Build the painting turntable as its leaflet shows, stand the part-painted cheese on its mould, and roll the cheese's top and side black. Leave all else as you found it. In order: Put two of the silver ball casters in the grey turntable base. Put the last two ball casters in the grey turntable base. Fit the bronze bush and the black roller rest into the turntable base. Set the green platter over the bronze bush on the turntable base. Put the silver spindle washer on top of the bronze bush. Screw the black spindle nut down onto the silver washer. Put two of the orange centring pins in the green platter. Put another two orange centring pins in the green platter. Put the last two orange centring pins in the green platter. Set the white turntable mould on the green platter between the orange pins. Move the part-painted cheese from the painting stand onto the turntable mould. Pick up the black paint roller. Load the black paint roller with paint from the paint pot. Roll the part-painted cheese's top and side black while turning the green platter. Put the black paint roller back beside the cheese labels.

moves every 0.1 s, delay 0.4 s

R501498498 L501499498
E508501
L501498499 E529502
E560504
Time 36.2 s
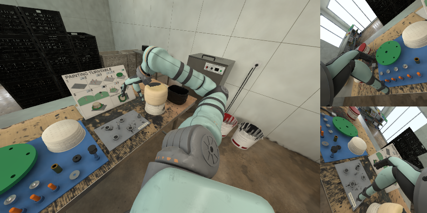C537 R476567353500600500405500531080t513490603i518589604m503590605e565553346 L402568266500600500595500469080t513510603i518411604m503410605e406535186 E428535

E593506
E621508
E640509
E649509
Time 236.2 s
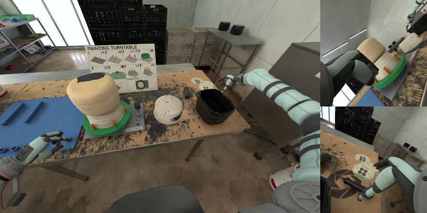C547 R601602390464592517510486599080t513489603i518588604m504590605e619562287 L418596294533571563468571437000t519462569i514459605m505464563e375567184 E489540

R500530500500499500500t500517502i500488501m500488500
R500536500t500514501m500488500
R500531500501499500500t500511500m500488500
R500522500t500509500i500494499m500488500
R500516499t500505499i500491499m500489500
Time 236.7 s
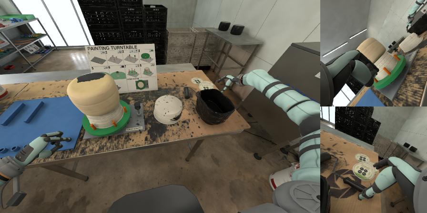C547 R601605390464592516510486599080t513493604i518585606m504588605e618564287 L418596294533571563468571437000t518463568i514460605m505464562e375567184 E489540

R499508498t500504500i500491500m500495500
Ri500496500m500497500
R500499499t500503500i500498500
Rt501511498i500494499m500495499
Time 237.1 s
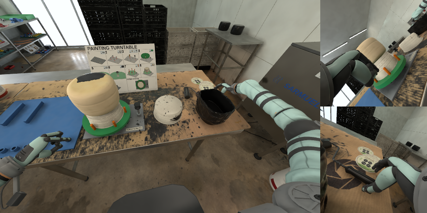C547 R601619391463592516508486599052t513509605i518575606m504573605e614572288 L418596294533571563468571437000t518463568i514460605m505464562e375567184 E489540

Rt501518497i500489499m500493499
Rt500508499i500495500m500496500
R500498499500499500500t500505500i500496500m500496500
R500498499500498500500t499496502m500499501
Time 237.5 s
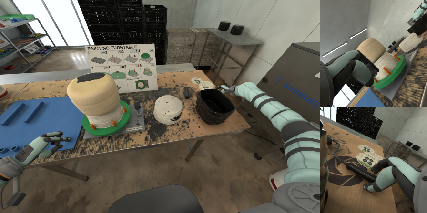C547 R601621391463592517508485599041t513513605i518566605m504566605e614574288 L418596294533571563468571437000t518463568i514460605m505464562e375567184 E489540

R500498499500498500500t499502501i500493500m500493500
Rt499501501i500491500m500490500
R500498499500499500500t500504500i500496500m500495500
R505498498500499498500t500501500i500499500m499500500
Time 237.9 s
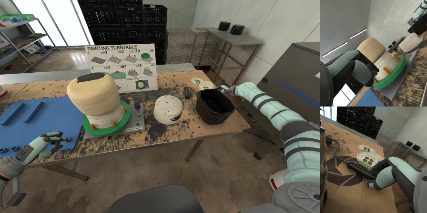C547 R601622391463592516507486599023t514524603i518559605m504561605e614574288 L418596294533571563468571437000t518463568i514460605m505464562e375567184 E489540

R513498496500501495500t500506498i500498499m500501499
R520499494499503492500t500510497i500495498m500499499
R524499494499503491500i499494498m500497499
R527498494499503490500t500509498i499493498
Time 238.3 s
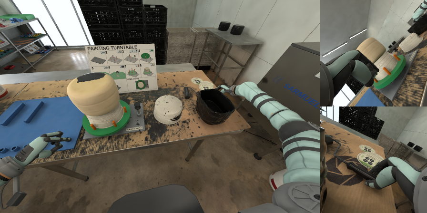C547 R601621391463592515505486599019t513523605i518554606m504554606e613574289 L418596294533571563468571437000t518463568i514460605m505464562e375567184 E489540

R527499493499504489500m500496499
R527499493499504489500
R527500493499504489500
R528500493499504489500
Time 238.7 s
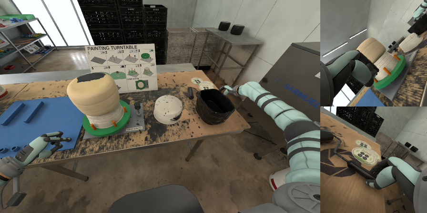C547 R611622389475596515507486599018t513525604i518555605m503556605e616571287 L418596294533571563468571437000t518463568i514460605m505464562e375567184 E489540

R527499494499504489500
R519498496500503492500
hold
R501499498500500499500
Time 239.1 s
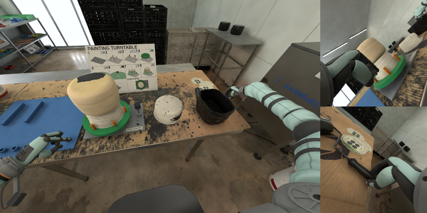C547 R624622386492599515510486598018t512524604i517554605m503555606e619568285 L418596294533571563468571437000t518463568i514460605m505464562e375567184 E489540

hold
hold
hold
R500498499500499500500t501506498i500496499m500498499
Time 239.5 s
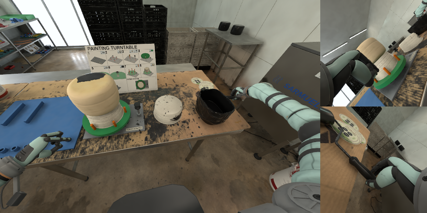C547 R630622385501599515512485598018t512524604i517554605m503555606e619567284 L418596294533571563468571437000t518463568i514460605m505464562e375567184 E489540

R500499500t500501500i500499500m500499500
R500503500503500499500t500499500i500501500m500501500
R500507500506501499500t500499500i500502500m500502500e502502497
R500510500508501499500t500498500i500502500m500503500
R500512500509502499500t500497500i500503500m500503500
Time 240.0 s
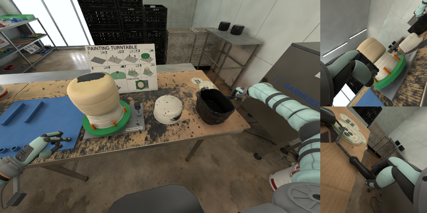C547 R630622385501599514511486598018t513524604i517554605m503555605e619567285 L418596294533571563468571437000t518463568i514460605m505464562e375567184 E489540

R500513500510502499500t500493500i500507500m500506500
R499513501510502499500t500491500i500510500m500509500
R499513501510502499500t500492500i500508500
R499512500510502498500
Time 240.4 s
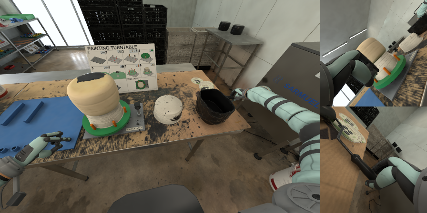C547 R631625385503598522512478597021t513522605i517556605m503557606e620568283 L418595294533571563468571437000t518463568i514460605m505464562e375567184 E489540

R500506499
R501501499
R501499500501500500500
hold
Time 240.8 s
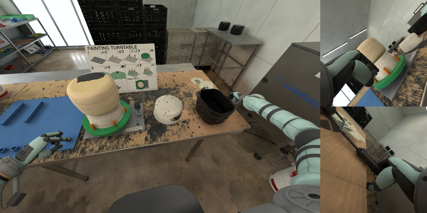C547 R630631387505593536515464592038t513514605i517565605m503565606e619575281 L418595294533571563468571437000t518463568i514460605m505464562e375567184 E489540

hold
Ri500493500m500494500
Ri501493502m500491502
Ri501484497m500485495
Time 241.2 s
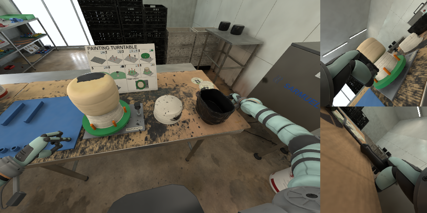C547 R631634387506591540515459590042t512512605i517566605m503567606e618579279 L418595294533571563468571437000t518463568i514460605m505464562e375567184 E489540

Ri501484496m500485495
Ri500484496m501485494
Ri499485493m501486492
Ri498486493m501487492
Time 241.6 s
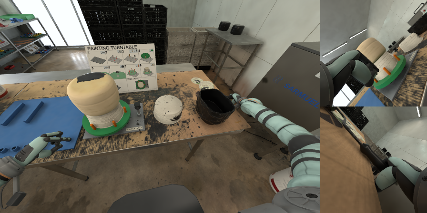C547 R631634387506591541515459590036t512512605i518561606m503561607e618579279 L418595294533571563468571437000t518463568i514460605m505464562e375567184 E489540

Ri498487492m500488491
Ri499490492m500489490
Ri499493493m500490489
Ri499496495m500491489
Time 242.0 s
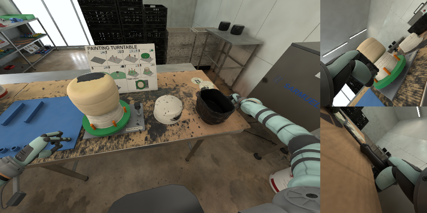C547 R631634387506591541515459590016t512512605i518540600m504542598e618579279 L418595294533571563468571437000t518463568i514460605m505464562e375567184 E489540

Ri500497495m500492488
Ri500500497m500500496
Ri500499496m500498493
Ri500498495m500499493
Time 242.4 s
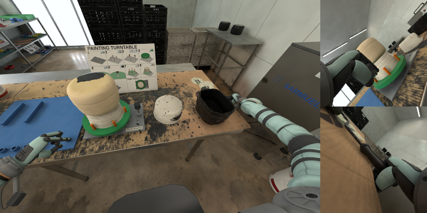C547 R631633387506591541515459590003t512512605i516528590m504527584e618579279 L418595294533571563468571437000t518463568i514460605m505464562e375567184 E489540

Ri500498495m500498492
Ri500498495m500500494
Ri500499495m500501495
Ri500500495m500501495
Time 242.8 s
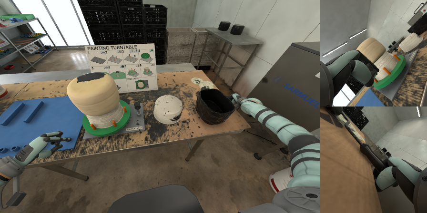C547 R631633387506591541515459590001t513512605i516527586m504524576e618579279 L418595294533571563468571437000t518463568i514460605m505464562e375567184 E489540

Ri500500496m500502496
Ri500500496m500502496
Ri500500495m500502496
Rm500502496
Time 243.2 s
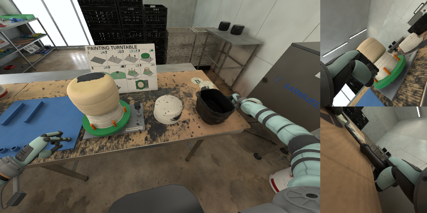C547 R631634387506591541515459590000t513512605i516525579m504524568e618579279 L418595294533571563468571437000t518463568i514460605m505464562e375567184 E489540

Ri500501496m500502496
Ri500501496m501503496
Ri500502496m501503497
Ri500501496m501503497
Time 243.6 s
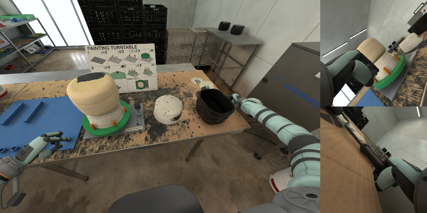C547 R631634387506591541515459590001t513512605i516525572m504527561e618579279 L418595294533571563468571437000t518463568i514460605m505464562e375567184 E489540

Ri500501495m500503497
Ri500500494m500503496
Ri500500494m499503496
Ri500500494
Ri500501495m498503497
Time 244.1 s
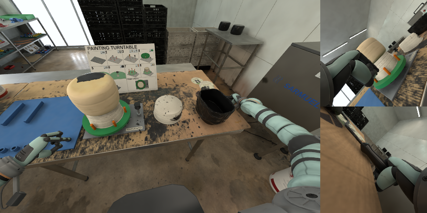C547 R631634387506591541515459590003t513512605i516527568m505529558e618579279 L418595294533571563468571437000t518463568i514460605m505464562e375567184 E489540

Ri500502496m499504498
Ri500503497
Ri500503498m501504499
Ri501503498m502504499
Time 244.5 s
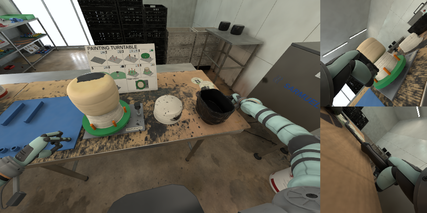C547 R631634387506591541515459590004t513512605i516528561m504531555e618579279 L418595294533571563468571437000t518463568i514460605m505464562e375567184 E489540

Ri501503498m503504499
Ri501503497
hold
R500490500500499498500
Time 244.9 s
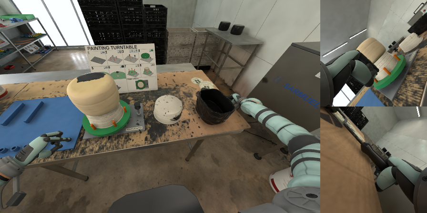C547 R631634387506591541516459590007t513512605i516531558m504532556e618579279 L418595294533571563468571437000t518463568i514460605m505464562e375567184 E489540

R502466506502496491500i500502495m497502496
R504439511503493483500i499501494m497502495
R501418515504490477500i499501493m496502495
R497406518505488474500m497503496
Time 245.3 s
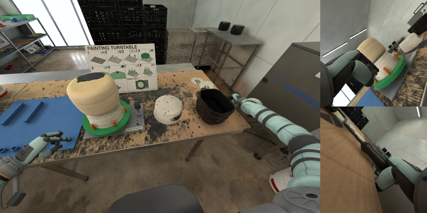C547 R631634387506591541515459590008t513512605i517534557m506533556e618579279 L418595294533571563468571437000t518463568i514460605m505464562e375567184 E489540

R492403518505488472500m499504498
R486404516505488472500i502503498m502505499
R479405514506487472500
R473411505506487472500
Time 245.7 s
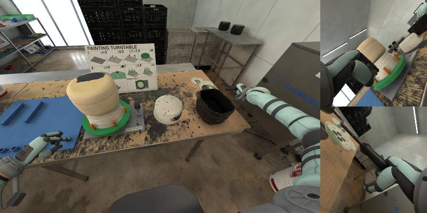C547 R632605393526584547491453588007t513512605i516532554m503532553e623563281 L418595294533571563468571437000t518463568i514460605m505464562e375567184 E489540

R466427482505488472500
R460444458505488473500
R455457440505488474500
R451467431505488474500
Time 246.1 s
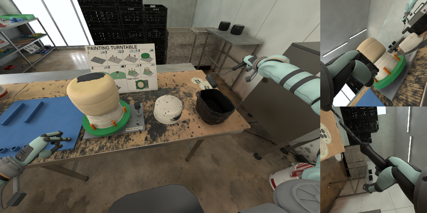C547 R627568400547566558460457581008t513512605i517532554m503533554e622549283 L418595294533571563468571437000t518463568i514460605m505464562e375567184 E489540

R447475428504488474500
R451482436503489478500e494457454
R472491464501493488500
R493498490
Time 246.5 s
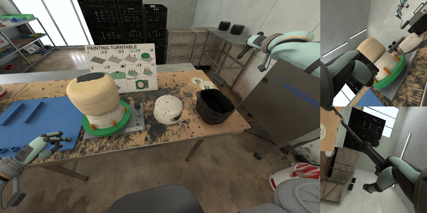C547 R611541386558538572431475568008t513512605i517533554m504533554e627534270 L418595294533571563468571437000t518463568i514460605m505464562e375567183 E489540

hold
L502498500
hold
R499498497500500500500
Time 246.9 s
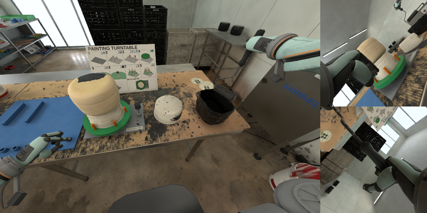C547 R592532362555515582418495557008t513512605i517533554m504533554e627517252 L418596294533571563468571437000t518463568i514460605m505464562e375567185 E489540

R499497496
hold
hold
hold
